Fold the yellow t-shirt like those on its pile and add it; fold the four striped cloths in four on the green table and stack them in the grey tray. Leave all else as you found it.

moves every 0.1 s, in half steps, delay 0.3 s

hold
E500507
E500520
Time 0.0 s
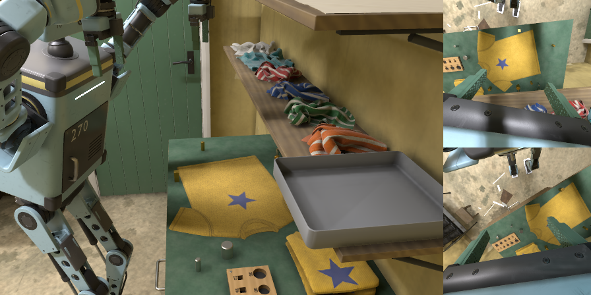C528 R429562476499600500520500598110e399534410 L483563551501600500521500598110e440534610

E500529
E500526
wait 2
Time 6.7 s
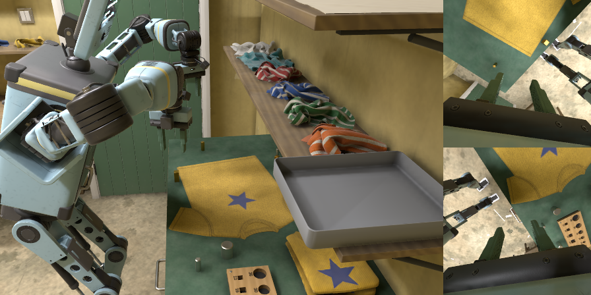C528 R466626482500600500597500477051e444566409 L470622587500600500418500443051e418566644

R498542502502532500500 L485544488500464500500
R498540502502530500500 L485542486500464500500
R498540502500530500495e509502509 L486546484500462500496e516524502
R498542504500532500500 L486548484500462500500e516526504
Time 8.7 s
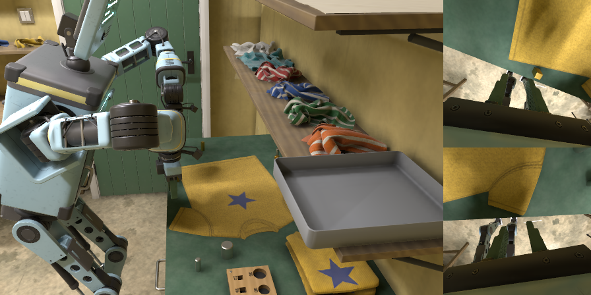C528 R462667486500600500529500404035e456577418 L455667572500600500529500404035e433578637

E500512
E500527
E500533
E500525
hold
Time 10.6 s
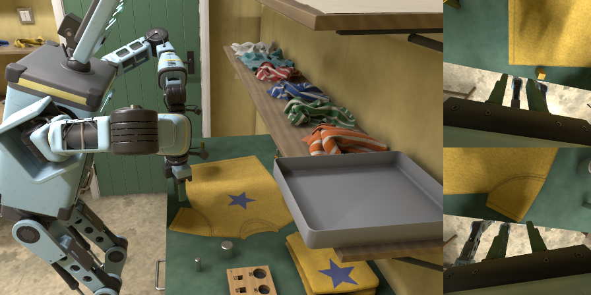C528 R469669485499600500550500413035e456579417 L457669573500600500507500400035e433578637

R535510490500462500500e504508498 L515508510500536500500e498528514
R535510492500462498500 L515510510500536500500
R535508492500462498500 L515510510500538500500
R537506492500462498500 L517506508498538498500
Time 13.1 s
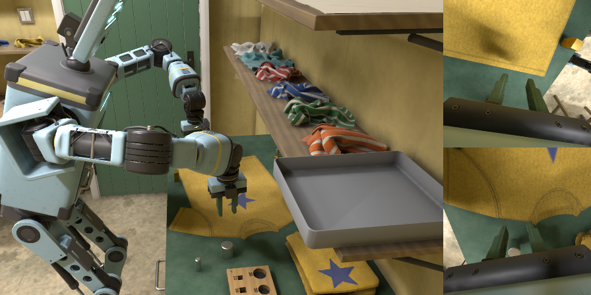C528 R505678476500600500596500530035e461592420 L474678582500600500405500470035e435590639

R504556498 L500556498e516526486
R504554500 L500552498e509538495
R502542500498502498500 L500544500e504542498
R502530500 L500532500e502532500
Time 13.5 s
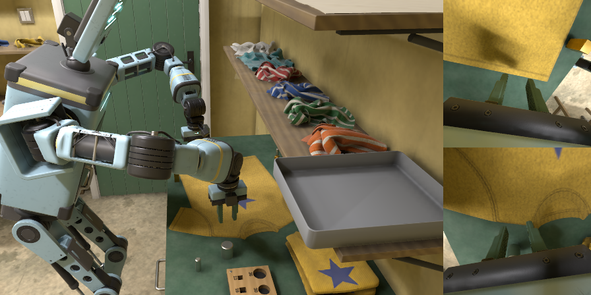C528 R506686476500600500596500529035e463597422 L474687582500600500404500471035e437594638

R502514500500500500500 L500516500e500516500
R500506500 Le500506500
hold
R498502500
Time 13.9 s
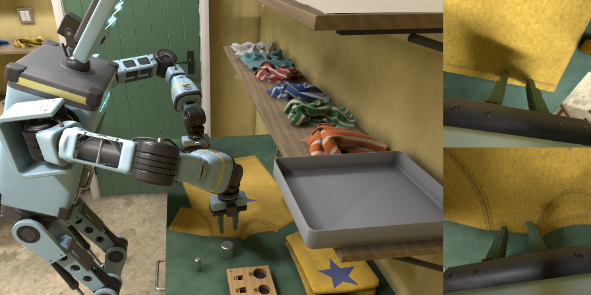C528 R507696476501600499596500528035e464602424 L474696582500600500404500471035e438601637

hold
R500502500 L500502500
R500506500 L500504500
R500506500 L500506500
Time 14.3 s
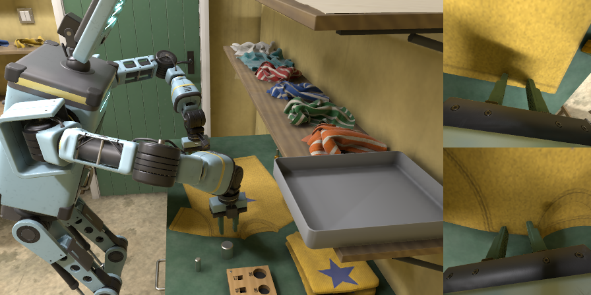C528 R507697476500600500596500529035e464602424 L474697582500600500404500471035e438602637

R500506500 L500508500
R500506500 L500508500
R500508500 L500506500
R500508500 L498506500
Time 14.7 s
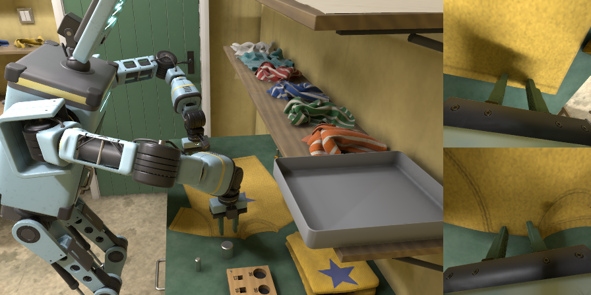C528 R507698475500600500596500529035e464603425 L474698582501600500404500471035e438603637

R500508500
hold
hold
L500506500
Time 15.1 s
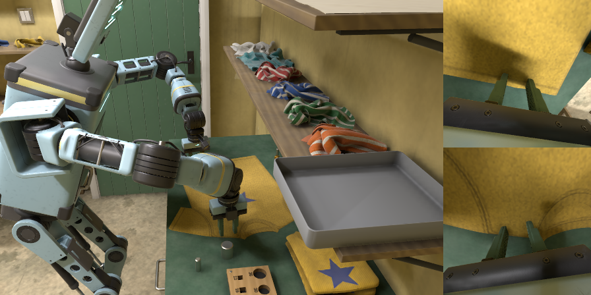C528 R506699476500600500596500529035e464604425 L474698582501600500404501471035e438603637

hold
hold
R500506500500500500496 L500506500500500500496
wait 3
R500506500500500500496 L500506500500500502496
hold
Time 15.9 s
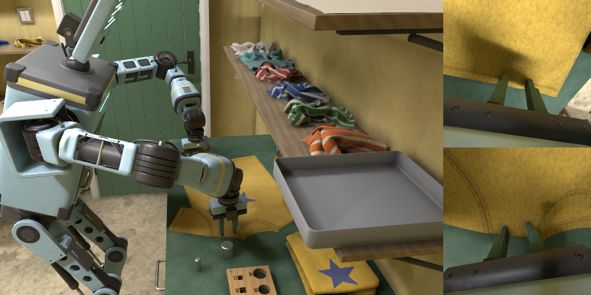C528 R506699476500600500596500529032e464604425 L474698582501600500404501471032e438603637

R500504498500500500495 L500506500500500500495
hold
R502506500500500500496 L498506500500500500496
hold
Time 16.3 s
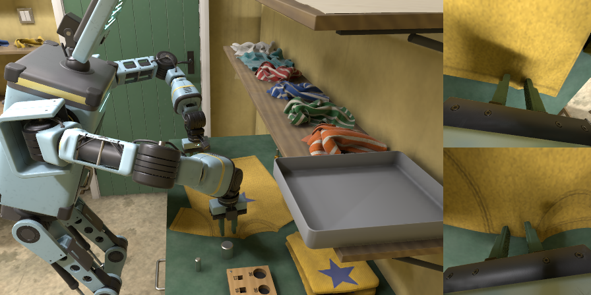C528 R506699476500600500596500529028e464604425 L474698581500600500404500471028e439603637

R500506498500500500495 L498506500500500502495
hold
R500506498498500500495 L500506500500500500496
hold
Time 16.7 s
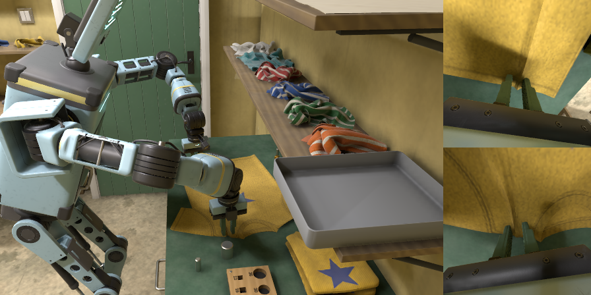C528 R506699476500600500596500529020e464604425 L474698581501600500404501471020e439603637

R500506498500500500497 L500506502500500500497
hold
R500506498500500502497 L500506500500500502497
hold
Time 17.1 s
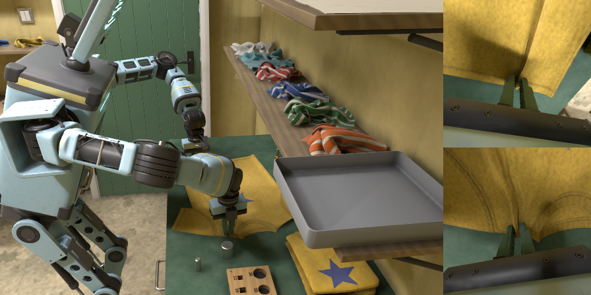C528 R507699476501600500596499529012e464604425 L474698581501600500404501471012e439603636

L500506502500500500500
hold
hold
hold
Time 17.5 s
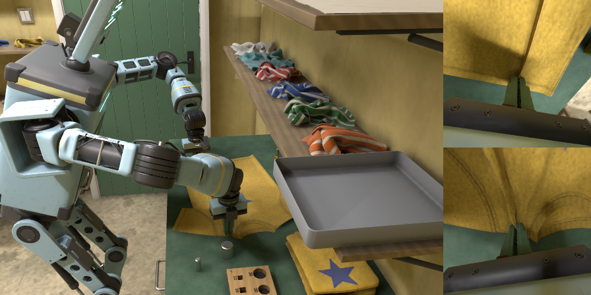C528 R507699476500600500596500529004e464604425 L474698581500600500404500471003e439603636

R500508498498500500500
hold
R500506498
L500508500
hold
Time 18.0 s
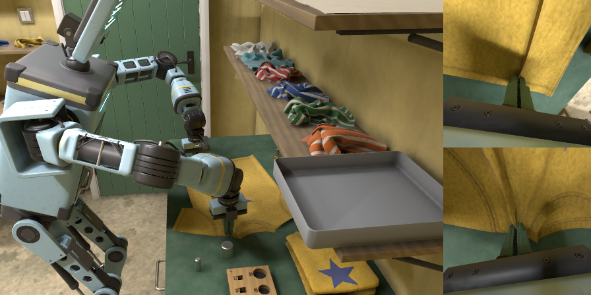C528 R507699476500600500596500529004e464604425 L474698581501600500404501471003e439603637

L500506502
hold
hold
R500508498
hold
R500506498
hold
hold
hold
hold
R500508498
hold
R500506498
hold
L500508502
hold
R500508498 L500506502
hold
hold
R500506498
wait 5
R500508498
hold
L500508500
R500506498
hold
L500506502
R500508498
hold
R500506498
hold
hold
hold
hold
R500508498
hold
hold
R500506498 L500508502
hold
hold
hold
R500500498 L500500502
R502492498 L502492502
R504478500 L504480500
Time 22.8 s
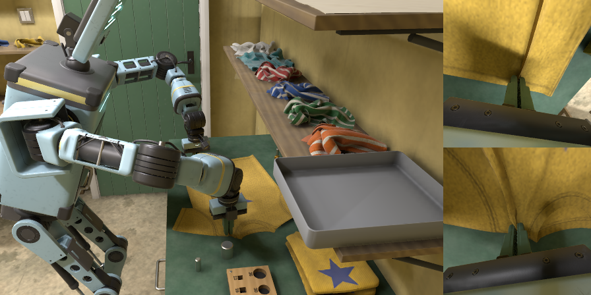C528 R507699476500600500596500529004e464604425 L474698581501600500404501471003e439603637

R504468502 L504468500
R504466500 L504464500
R504466500 L504466502
R504468500 L504468502500498502500
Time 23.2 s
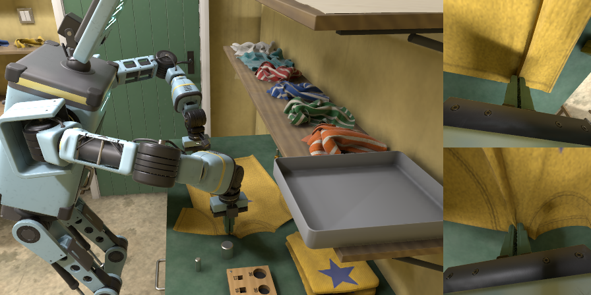C528 R507695476500600500596500529004e464603424 L475695582500600500404500471003e438602637

R504470500 L504468500
R504474500 L504474500
R502482500 L502482500
R500490500 L502492500
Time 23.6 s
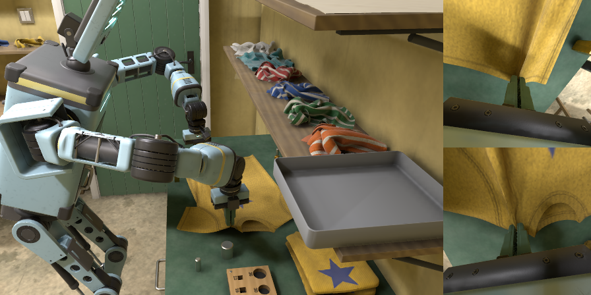C528 R508688476500600499596500529004e464599423 L476687582500600500405500470003e437598639

hold
hold
R500502500
hold
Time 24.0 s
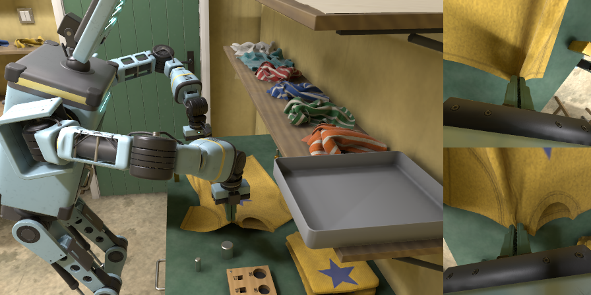C528 R508684476500600500596500529004e463597423 L476684582500600500405500470003e436596639

hold
hold
R500502500
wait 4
L498508500
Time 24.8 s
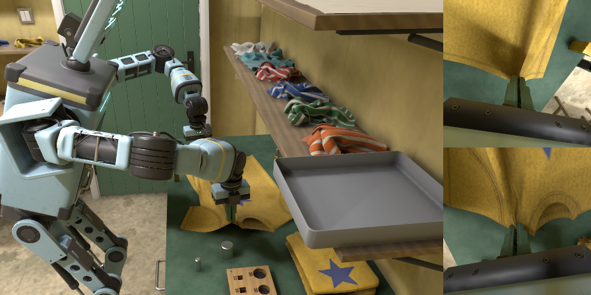C528 R508685476500600499596500529004e463597423 L476684582500600500405500470003e436596639

L494518499
L492530499e507510493
L492538497500502500500
L492542497
L492542497
L494532497
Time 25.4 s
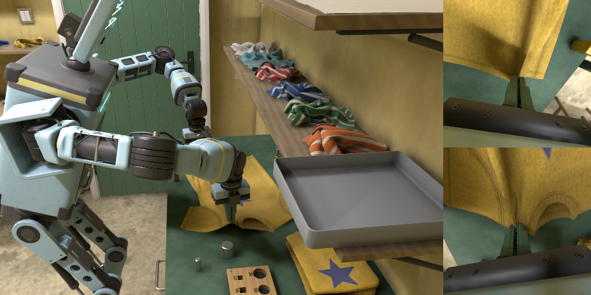C528 R508685476500600499596500529004e463597423 L475688582500600500405500470003e437598638

L494522497
L498512500
hold
hold
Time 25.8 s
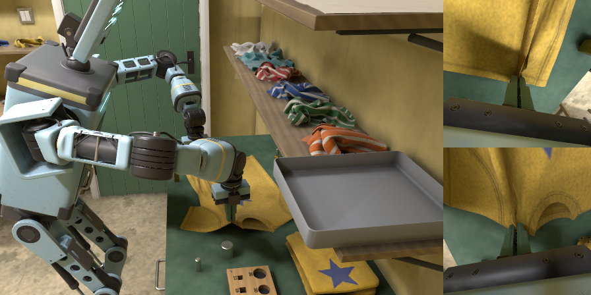C528 R508685476500600499596500529004e463597423 L474696581500600500404500471003e438602637

L500502500500500500539
hold
hold
hold
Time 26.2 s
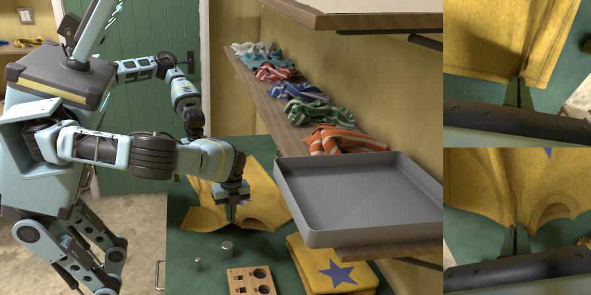C528 R508685476500600500596500529004e463597423 L473698581500600500404500471003e438603637

L498500500
hold
hold
hold
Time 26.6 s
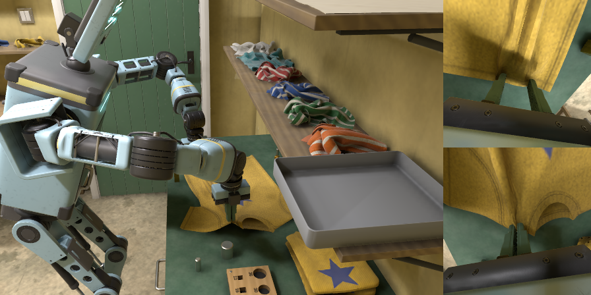C528 R508685476500600499596500529004e463597423 L474698581500600500404500471041e438603637

L500488500
L500478500500498500503
L502474500500494500500
L502476500500488500500
L502482500500478500500
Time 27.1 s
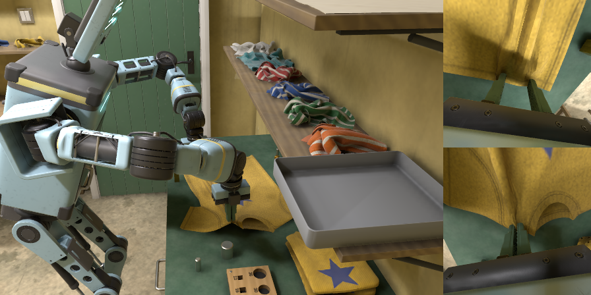C528 R508685476500600499596500529004e463597423 L473697581500600500404500471042e438603637

L500492500500468500500
L500498500500464500500
L500498500500464500500
L502498500500464500500
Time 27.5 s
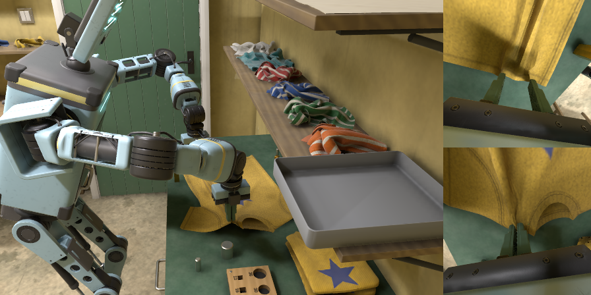C528 R508685476500600500596500529004e463597423 L474692581500600500408500462044e437600638

L500498500500464500500e500496500
L500498502500464500500
L500498500500464500500
L500498500500464500500
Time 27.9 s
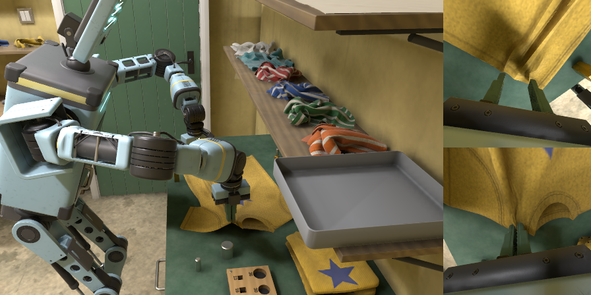C528 R508685476500600499596500529004e463597423 L474691581500600500422500438044e437601639

L500498502500464500500
L500500502500464500500
L500500502502464500500
L502498502502464500500e500496500
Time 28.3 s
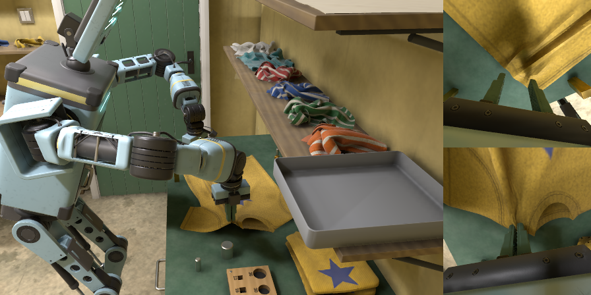C528 R508685476500600499596500529004e463597423 L474691581500600499442499419044e436601639

L502498502500464498500
L500500502500466498500
L498500502500466500500
L500500502500464500500
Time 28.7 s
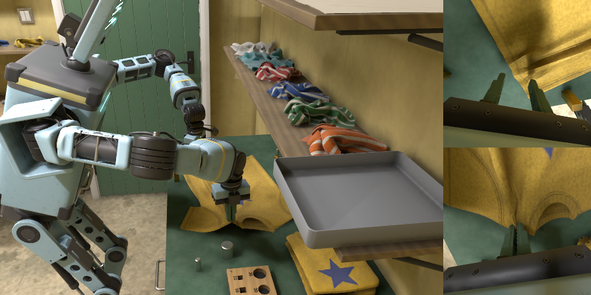C528 R508685476500600499596500529004e463597423 L474691582500600500466500406044e436601639

L502500502500464500500e500498500
L500500502500464500500
L500498502500466500500
L500500504500470500500
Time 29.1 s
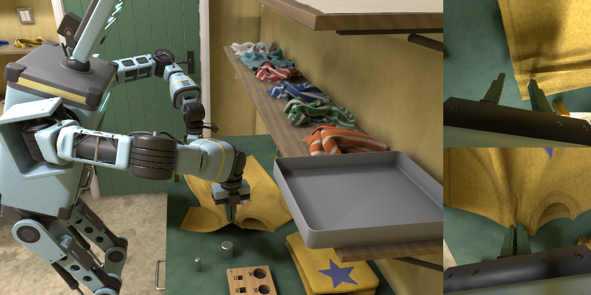C528 R508685476500600499596500529004e463597423 L474690582500600500493500400044e435602640

L500500502500474500500
L500500502500480500500
L500500502500488500500
L500500500500494500500
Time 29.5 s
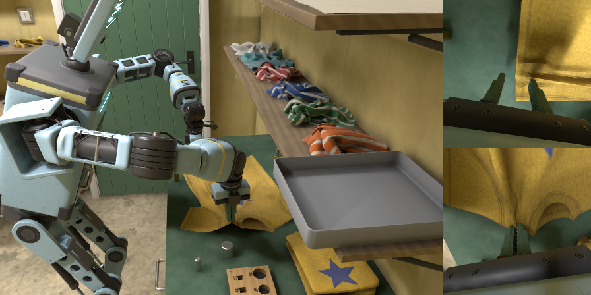C528 R508685476500600499596500529004e463597423 L474690583500600500519500402044e435602641

hold
hold
hold
L500504498
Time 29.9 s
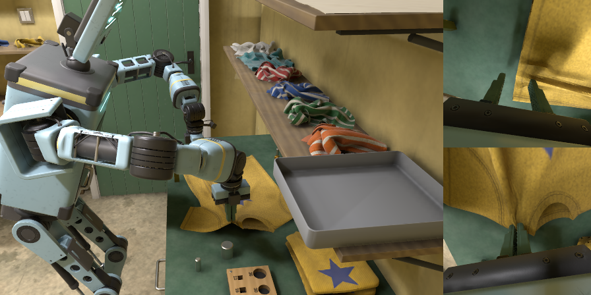C528 R508685476500600499596500529004e463597423 L474690583500600500529500404044e435602641

L503510494498500500500
L503516490496500500500
L503518488
L503520488498500500500
L503522492498500500500
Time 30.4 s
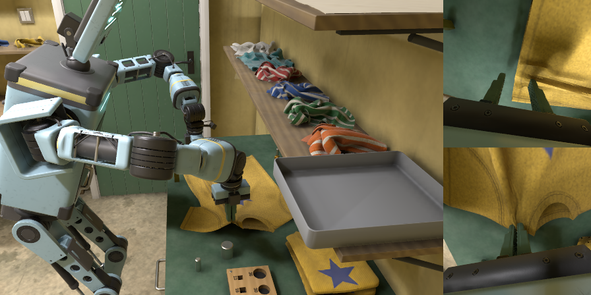C528 R508685476500600499596500529004e463597423 L474691583500600499530499404044e435603641

L502518496e505504494
L502512498
hold
L500504500
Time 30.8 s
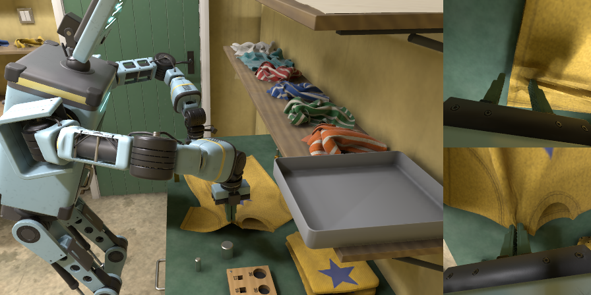C528 R508685476500600499596500529004e463597423 L475696580500600497529497404044e436606639

hold
hold
hold
L500502500
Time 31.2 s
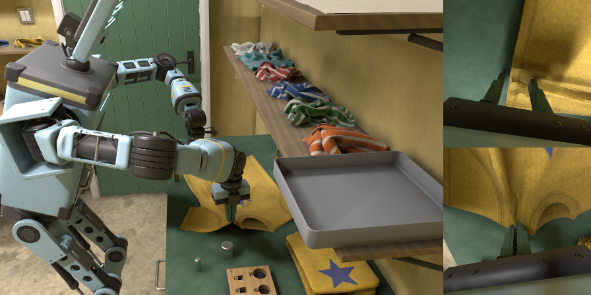C528 R508685476500600499596500529004e463597423 L475697580501600497529497404044e437606638

L500504500
L500506500
L500506500
L500508500
L500508500
hold
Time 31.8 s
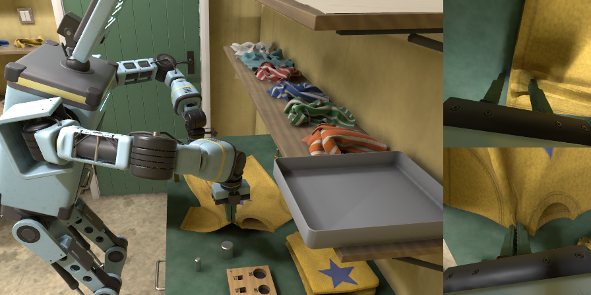C528 R508685476500600499596500529004e463597423 L475698580501600497529497404044e437606638

L500508500500500500500
hold
hold
L500508500502500500495
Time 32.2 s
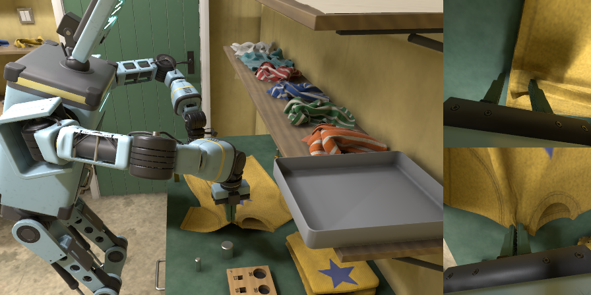C528 R508685476500600499596500529004e463597423 L475698580501600497529497404044e437606638

L500506498
L500506498502500500495
L500508498
L500506498502500502494
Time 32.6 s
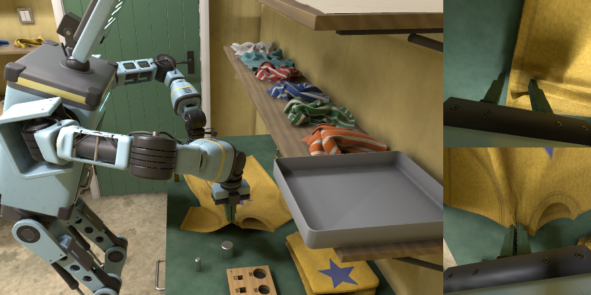C528 R508685476500600499596500529004e463597423 L475698580501600496529496404040e437607638

L500506496
L500508498502500500495
L500508498
L500508498502500500496
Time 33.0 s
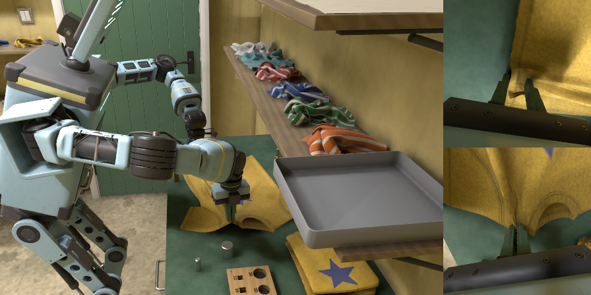C528 R508685476500600499596500529004e463597423 L475698579501600496529496404029e438607637

L500506496
L500506498502500502495
L500508496
L500508498502500500495
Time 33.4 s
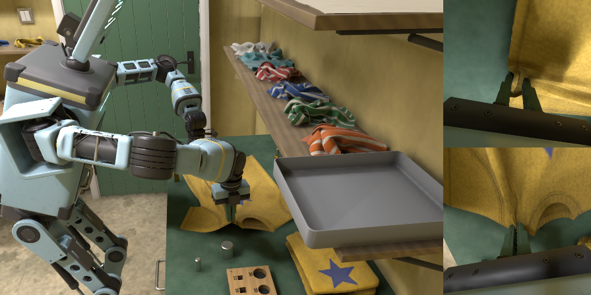C528 R508685476500600500596500529004e463597423 L476698578501600496529496404020e438607637

L500506496
L500506498500500500497
L500508496
hold
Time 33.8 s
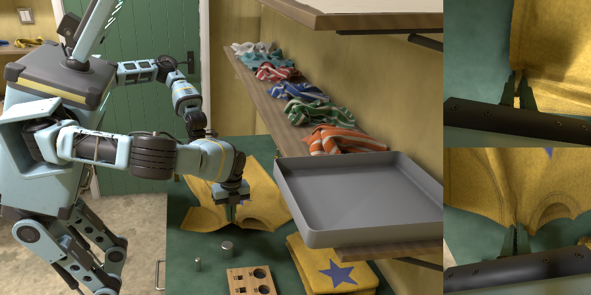C528 R508685476500600500596500529004e463597423 L476698577501600496529496404010e439607636

L500506498
hold
hold
hold
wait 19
